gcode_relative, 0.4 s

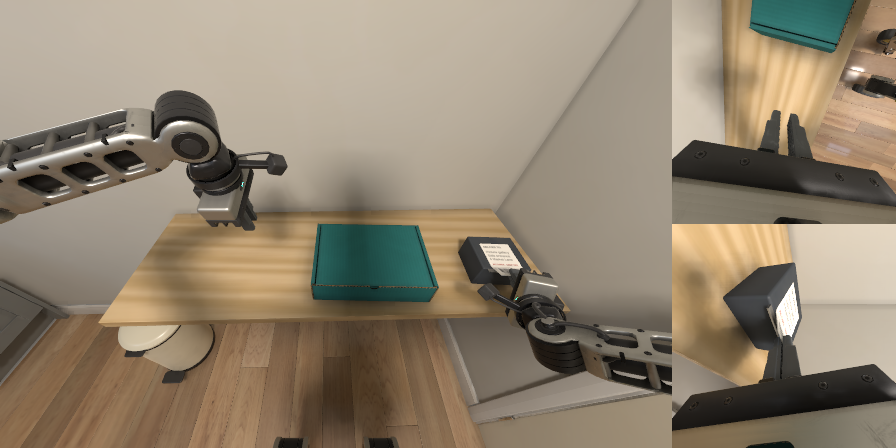R 410 -422 89, 83 -39 -39, 41 -2 91, 0. L 437 170 242, 26 0 -97, -97 0 -26, 12. Base. Head 0 45. Camera 121 0 548, 71 0 -71, 0 -100 0

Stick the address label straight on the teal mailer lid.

T1 G91 G1 X3.9 Y-0.3 Z38.9 A0.0 B0.0 C0.0 S0.0
